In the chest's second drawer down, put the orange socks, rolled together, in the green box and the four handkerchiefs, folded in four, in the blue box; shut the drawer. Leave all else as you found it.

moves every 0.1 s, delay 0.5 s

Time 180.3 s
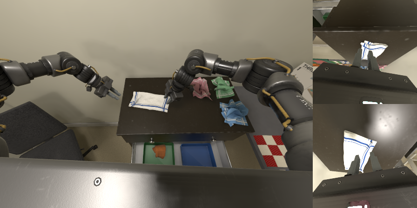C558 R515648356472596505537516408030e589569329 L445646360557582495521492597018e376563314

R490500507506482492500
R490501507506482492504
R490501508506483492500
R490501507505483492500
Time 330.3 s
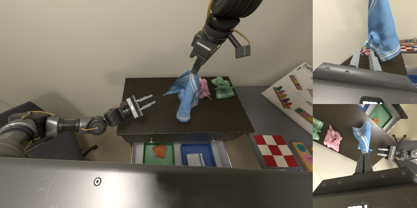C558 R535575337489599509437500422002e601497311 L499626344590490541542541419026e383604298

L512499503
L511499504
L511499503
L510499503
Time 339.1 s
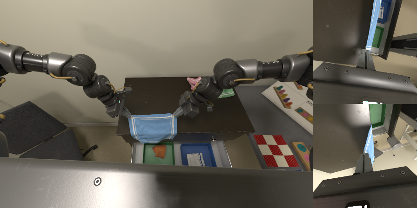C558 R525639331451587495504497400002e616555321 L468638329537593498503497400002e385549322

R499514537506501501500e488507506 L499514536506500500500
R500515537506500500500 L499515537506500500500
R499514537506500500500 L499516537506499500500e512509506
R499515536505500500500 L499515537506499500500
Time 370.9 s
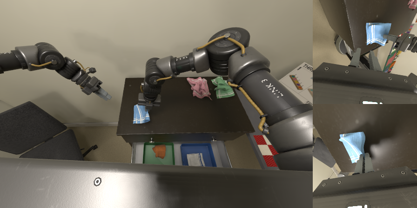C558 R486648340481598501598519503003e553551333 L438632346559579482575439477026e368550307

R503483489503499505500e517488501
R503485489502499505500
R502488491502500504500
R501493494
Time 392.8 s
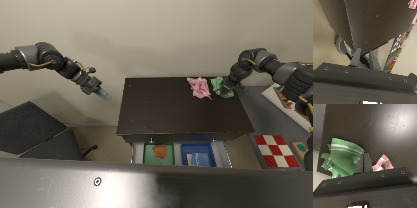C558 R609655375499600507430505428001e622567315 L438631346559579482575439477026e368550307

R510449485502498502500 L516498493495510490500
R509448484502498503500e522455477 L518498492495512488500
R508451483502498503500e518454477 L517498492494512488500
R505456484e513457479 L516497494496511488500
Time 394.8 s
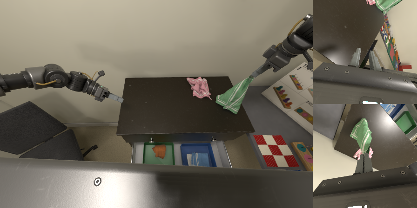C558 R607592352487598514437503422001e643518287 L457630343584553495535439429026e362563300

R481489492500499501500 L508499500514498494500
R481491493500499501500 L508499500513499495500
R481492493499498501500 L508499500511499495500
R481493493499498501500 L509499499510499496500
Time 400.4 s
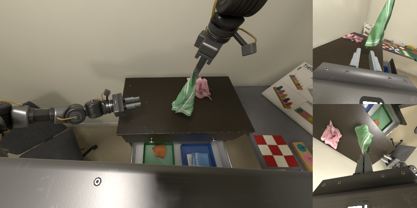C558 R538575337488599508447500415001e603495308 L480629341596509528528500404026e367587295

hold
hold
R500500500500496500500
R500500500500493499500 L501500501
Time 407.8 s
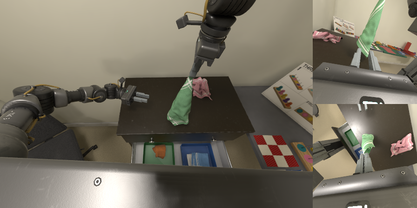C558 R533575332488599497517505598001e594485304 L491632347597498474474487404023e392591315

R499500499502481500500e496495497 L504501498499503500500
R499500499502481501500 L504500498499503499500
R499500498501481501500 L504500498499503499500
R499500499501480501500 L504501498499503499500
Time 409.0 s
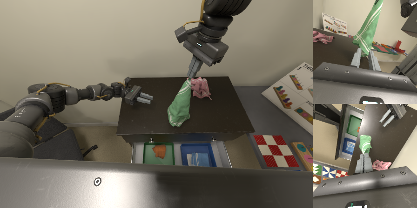C558 R531575331489599495439497579001e591483302 L495633345593495463462485409023e400592319

R499500498502481501500 L505501496499503499500
R500499499502481501500 L505500496500503500500
R500499500501481501500 L504501497500503500500
R499500500501482501500 L504500498500503500500
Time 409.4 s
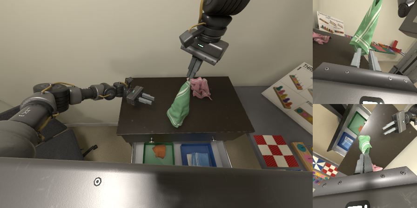C558 R531575331489599494419495558001e590482302 L497633344591494459459484410023e403593320

R499500499501483501500 L504501497499503499500
R499500498502485501500 L503500497
R499499498501486501500 L503500497499502499500
R499500499501487500500 L503500498500502500500
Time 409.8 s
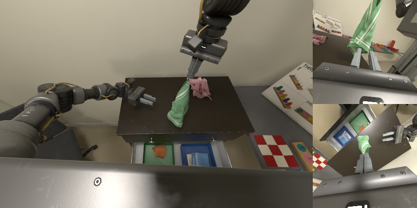C558 R531575331489599493405492531001e590481301 L499633343589492455454484413023e406593321

R499500500501487500500e494495497 L503500498500502500500
R499500500501489500500e491491493 L502500498500502500500
R500500499501491501500e490489491 L502500498
hold
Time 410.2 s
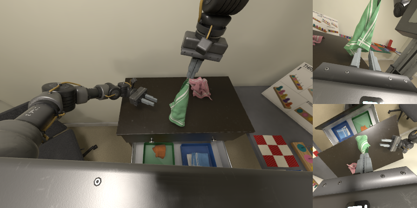C558 R530575330489599493401490510001e589481301 L500633342587491452451483414023e408594321

R500500499500498500500
hold
hold
hold
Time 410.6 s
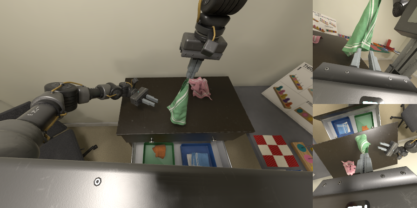C558 R530575330490599492401490494001e586478299 L502633341586491450449483416023e410594322

R500499500
hold
hold
hold
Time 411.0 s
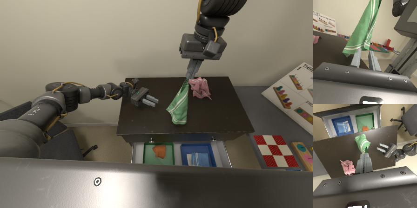C558 R530575330490599492401490493001e585477299 L502633341586491450449483416023e410594322

hold
hold
hold
hold
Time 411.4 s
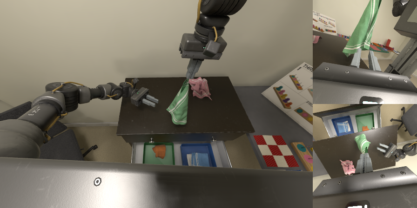C558 R530575330490599492401490493001e585477298 L502633341586491450449483416023e410594322

hold
hold
hold
hold
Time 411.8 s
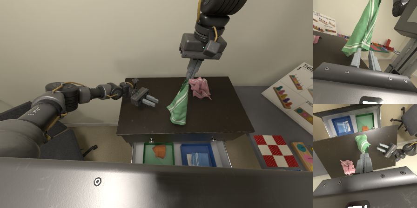C558 R530575330490599492401490493001e585477298 L502633341586491450449483416023e410594322

hold
hold
hold
hold
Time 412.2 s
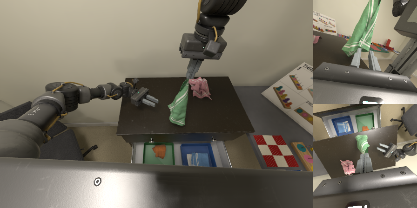C558 R530575330490599492401490493001e585477298 L502633341586491450449483416023e410594322

hold
hold
hold
hold
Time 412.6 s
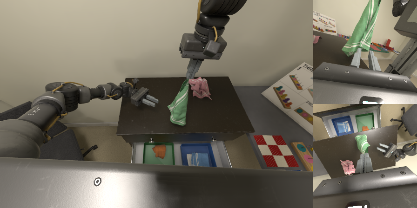C558 R530575330490599492401490493001e585477298 L502633341586491450449483416023e410594322

hold
hold
hold
hold
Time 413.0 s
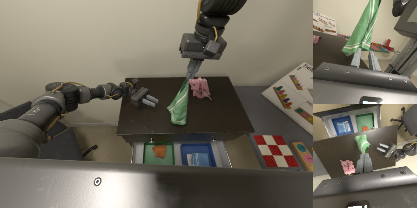C558 R530575330490599492401490493001e585477298 L502633341586491450449483416023e410594322

hold
L504500497499500500497
L508501494
L513501490
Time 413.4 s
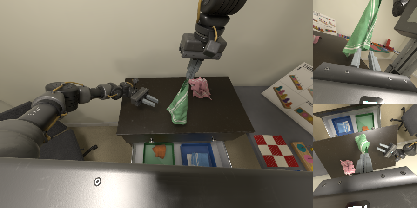C558 R530575330490599492401490493001e585477298 L502633341586491450449483416023e410594322

L515501489501500500496
L516501489
L516500489
L514500491
L511500492
L510500494
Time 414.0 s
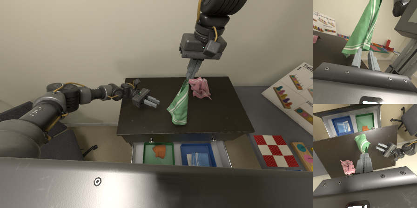C558 R530575330490599492401490493001e585477298 L505634338586490450449482416016e411595322

L510499494
L509498494
L508498494
L508499495
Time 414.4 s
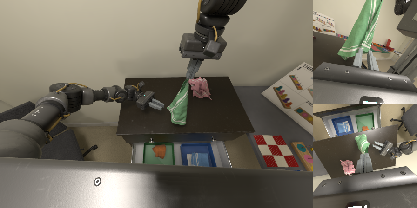C558 R530575330490599492401490493001e585477298 L511634334586491450449483416016e413596322

L508499496
L506499496
L505499497
hold
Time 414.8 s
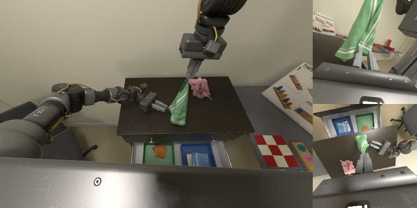C558 R530575330490599492401490493001e585477298 L515634332586491450449483416016e414596322

hold
hold
hold
hold
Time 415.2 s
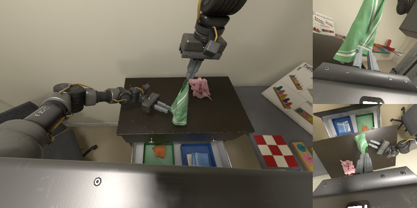C558 R530575330490599492401490493001e585477298 L518633330586491450449483416016e416597322

hold
hold
hold
hold
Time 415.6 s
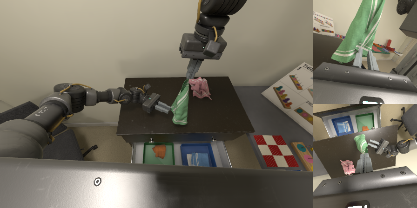C558 R530575330490599492401490493001e585477298 L518633330586491450449483416016e416597322

hold
L498500501
L496500502500500500503
L493501504500500500503
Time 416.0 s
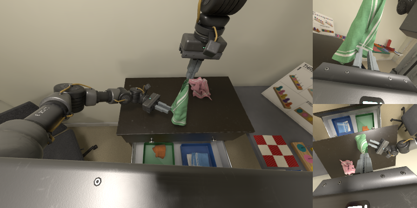C558 R530575330490599492401490493001e585477298 L518633330586491450449483416016e416597322

L492501504
L491501505
L491500505
L491501505
L492501505500500500503
L493501504
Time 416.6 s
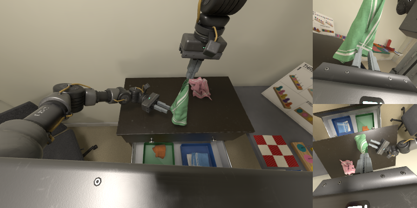C558 R530575330490599492401490493001e585477298 L516634332586491450449483416019e415596322

L494500503
L496500502
hold
hold
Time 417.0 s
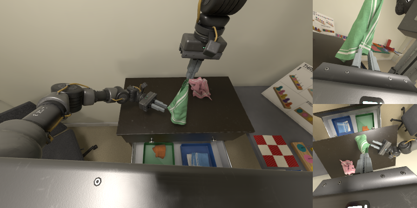C558 R530575330490599492401490493001e585477298 L512634334586491450449483416022e413596322

hold
hold
hold
hold
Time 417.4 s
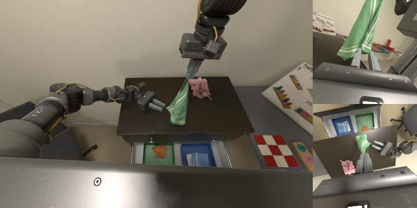C558 R530575330490599492401490493001e585477298 L511634335586491450449483416022e413596322

hold
hold
hold
hold
hold
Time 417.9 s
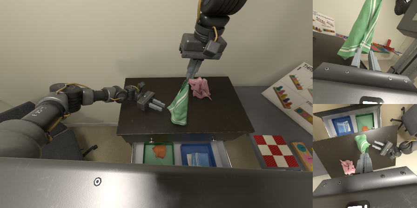C558 R530575330490599492401490493001e585477298 L511634335586491450449483416022e413596322

hold
hold
hold
hold
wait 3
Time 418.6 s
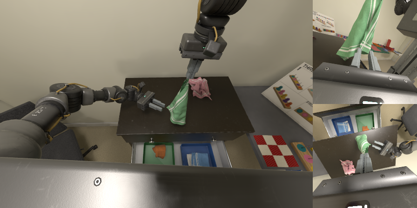C558 R530575330490599492401490493001e585477298 L511634334586491450449483416022e413596322

hold
hold
hold
hold
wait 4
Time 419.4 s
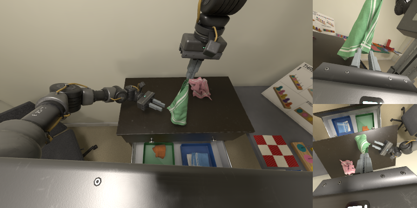C558 R530575330490599492401490493001e585477298 L511634335586491450449483416022e413596322

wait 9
L501499501
L502499503
L504499504
L504499504
L505499502
L505499501
L506499499
L506499498
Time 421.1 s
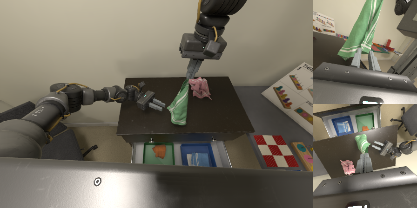C558 R530575330490599492401490493001e585477298 L511634335586491450449483416022e414596322

L507498496
L507499495
L507499495
L507499495
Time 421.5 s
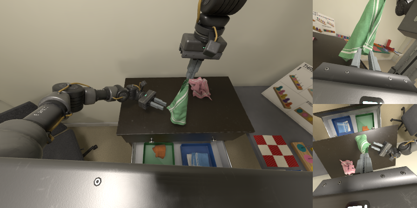C558 R530575330490599492401490493001e585477298 L513633336586491449449483416022e415596323

L507499495
L507499495
L506500496
L505499496
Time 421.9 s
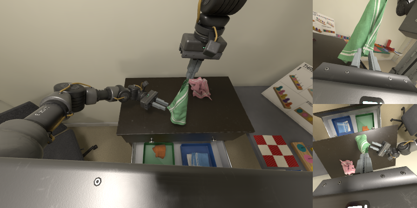C558 R530575330490599492401490493001e585477298 L516633335586491450449483416022e416596323

hold
hold
hold
L500500500500500500478
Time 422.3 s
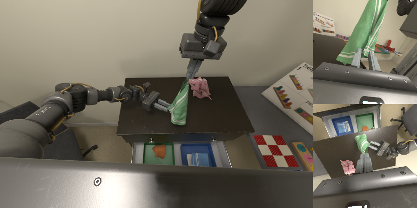C558 R530575330490599492401490493001e585477298 L518633333586491450449483416022e417596323

hold
hold
L500500500
hold
hold
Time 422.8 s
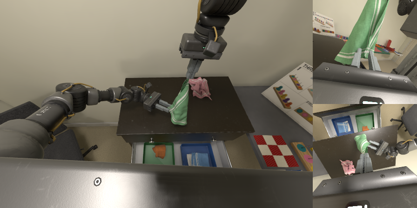C558 R530575330490599492401490493001e585477298 L519633332586491450449483416022e418596323

hold
hold
hold
hold
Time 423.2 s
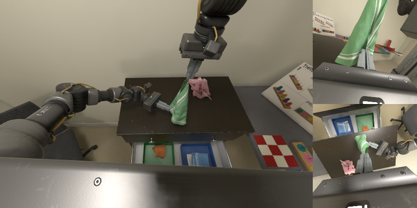C558 R530575330490599492401490493001e585477298 L519633332586491450449483416002e418596323

hold
hold
hold
hold
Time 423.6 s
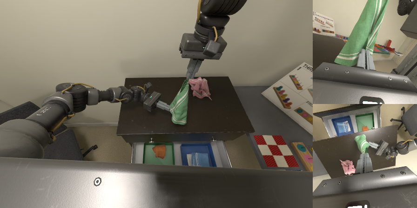C558 R530575330490599492401490493001e585477298 L519633332586491450449483416002e418597323

hold
R500502499499503501500 L497498499501500502500
R500504498498506501500 L494496498501499505500
R499505498497509501500 L491494498502498507500
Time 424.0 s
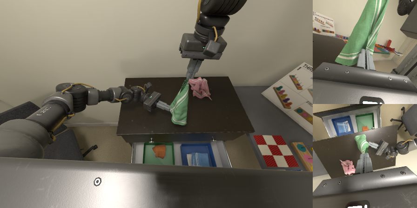C558 R530575330490599492401490493001e585477298 L519633332586491450449483416002e418597323

R499505498496510501500 L489493497502498508500
R499506497496512501500 L487492497503498509500
R499507497496513501500 L486491496503498510500
R499508497495514501500 L485491496504498511500
R499508497494515502500 L484490496504497512500
R499509496494517502500 L483490496504497513500
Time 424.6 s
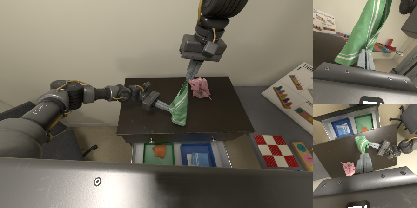C558 R530576330488599490401488502001e587479300 L517631331587497451451481415002e411590324

R499509496494517502500 L482489496504497513500
R498509496494518502500e510511506 L481488495504497514500
R498510497494518502500 L480487495504497514500
R498510496493519502500 L479487495504497515500e483462498
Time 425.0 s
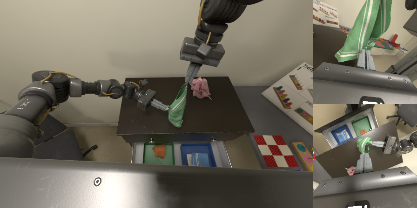C558 R529579329485598486403488521001e590483303 L511628330588512454457479412002e402579326

R498510496493520502500 L479487495504497515500e485460497
R498510496493520502500 L479487496504496515500
R499511497493520502500 L479487495504496515500
R499510497493520502500 L478487495505496516500
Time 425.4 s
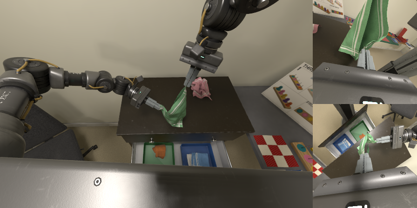C558 R529583327478596482411488544001e594488306 L504623328586531459466476409002e393565325

R498510497493519502500 L478486495505497516500
R498510496494519502500 L478486496504497515500
R498510497494519502500 L479487496504497514500
R499510497494518502500 L479488496504497514500
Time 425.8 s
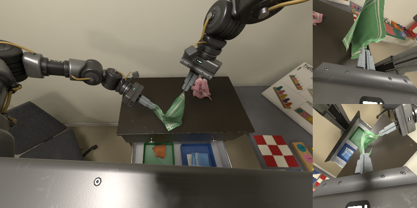C558 R528588326470593480429493570001e600494309 L494617326579552467477475406002e387550324

R499509498494517502500e511511501 L480487496504497514500
R498509498494517502500 L481488496504497514500
R498508498494517501500 L481488496504497513500e504468493
R499508498494515501500 L482489496503497512500
